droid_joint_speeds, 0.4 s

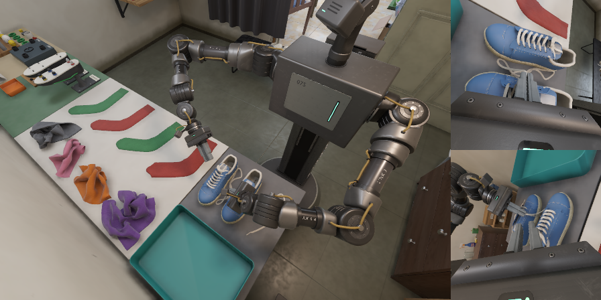R joints 92 71 -107 123 -21 11 -59, 482 -229 189, 30 79 -53, 49 -61 -63, 14. L joints 70 9 -70 79 -70 4 74, 506 -85 98, -18 -63 -75, -95 -7 29, 1. Torso joints 720. Base. Camera 767 147 920, -41 -39 -83, -65 76 -4

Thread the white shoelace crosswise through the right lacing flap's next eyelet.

[0.00, 0.00, 0.00, 0.00, 0.00, 0.00, 0.00, 0.88, -0.03, 0.04, 0.00, 0.03, 0.01, 0.00, -0.02, 1.00, 0.000, 0.000, 0.000, 0.000]
